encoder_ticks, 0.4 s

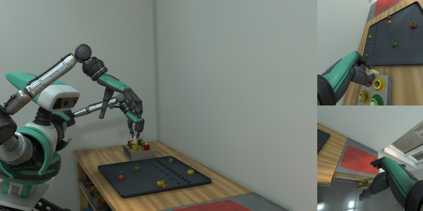R joints 22 119 34 92 114 -89 17, 458 -382 392, 0 0 -100, 100 0 0, 96, tips 15 -12 123, 21 106 124, 4 106 125, -13 107 122, -28 104 102. L joints 108 97 -75 97 115 -77 -39, 471 465 139, 1 0 -100, -77 64 -1, 5, tips 15 -32 124, 15 -61 126, 6 -44 69, -10 -41 61, -21 -40 55. Torso joints 130. Base. Camera 551 -1578 579, 3 99 -13, 100 -3 -3
2300,3402,2435,3091,3350,1041,2244,96,15,-12,123,21,106,124,4,106,125,-13,107,122,-28,104,102,3272,3149,1200,3147,3358,1172,1607,5,15,-32,124,15,-61,126,6,-44,69,-10,-41,61,-21,-40,55,130,0,0,2048

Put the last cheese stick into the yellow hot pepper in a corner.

2299,3402,2435,3092,3350,1041,2245,96,15,-12,123,21,106,124,4,106,125,-13,107,122,-28,104,102,3278,3145,1193,3070,3367,1138,1541,0,15,-36,123,16,-57,124,6,-44,69,-10,-41,61,-21,-40,55,130,0,0,2048
